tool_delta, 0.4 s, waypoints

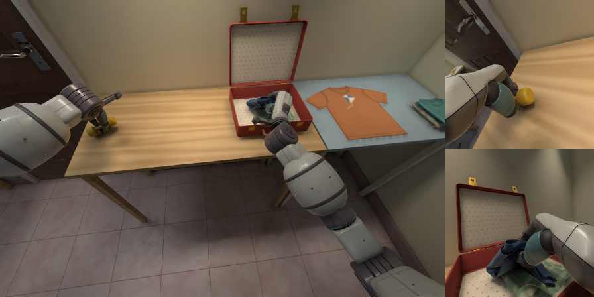R 196 516 628, -21 56 80, 59 -58 56, 1, tips 19 44 154, 29 64 155, 7 65 156. L -494 576 526, -2 100 1, 76 2 -65, 0, tips 17 -53 151, 30 -61 154, 5 -63 152. Base. Head -6 54. Camera 599, 0 81 59, 100 0 0

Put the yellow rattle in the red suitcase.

R506484505509491489499t507538483i499477488m500485492 L500500500500500500500t506474489i498522490m501506497 B500500500
